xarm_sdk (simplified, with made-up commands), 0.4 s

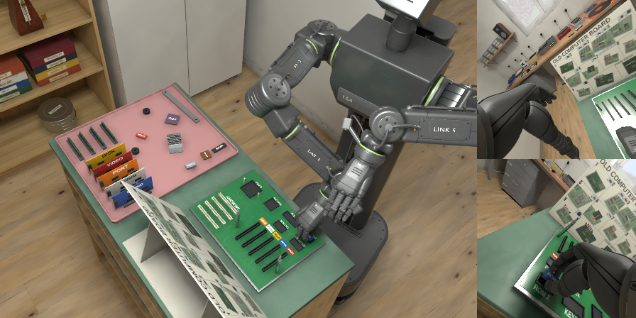R 466 52 39, 0 -1 -100, 97 -26 0, 13, tips 13 25 105, 20 51 106, 6 49 105, -8 35 51, -18 34 45. L 515 113 330, 0 0 -100, -100 0 0, 81, tips 13 10 103, 18 -89 104, 3 -90 105, -11 -90 102, -24 -88 86. Base. Camera 1149 266 1202, -52 -36 -78, -61 79 4
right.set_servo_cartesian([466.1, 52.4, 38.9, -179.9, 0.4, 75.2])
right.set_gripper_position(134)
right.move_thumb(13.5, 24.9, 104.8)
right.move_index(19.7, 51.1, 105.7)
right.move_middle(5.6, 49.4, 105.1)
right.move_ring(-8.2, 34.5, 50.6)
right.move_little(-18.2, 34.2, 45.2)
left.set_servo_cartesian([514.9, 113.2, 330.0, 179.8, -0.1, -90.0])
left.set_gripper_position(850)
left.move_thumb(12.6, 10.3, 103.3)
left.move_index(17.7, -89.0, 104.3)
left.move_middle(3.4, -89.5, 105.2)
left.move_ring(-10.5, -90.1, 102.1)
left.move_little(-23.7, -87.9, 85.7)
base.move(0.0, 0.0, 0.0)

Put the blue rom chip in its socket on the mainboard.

right.set_servo_cartesian([461.4, 52.6, 33.9, -179.9, 0.0, 80.1])
right.set_gripper_position(0)
right.move_thumb(12.5, 29.9, 102.8)
right.move_index(19.3, 48.7, 104.9)
right.move_middle(5.4, 45.9, 103.6)
right.move_ring(-8.3, 34.0, 51.0)
right.move_little(-18.0, 34.2, 45.0)
left.set_servo_cartesian([514.9, 113.1, 330.0, 179.9, 0.0, -90.0])
base.move(-0.1, -0.1, 0.0)
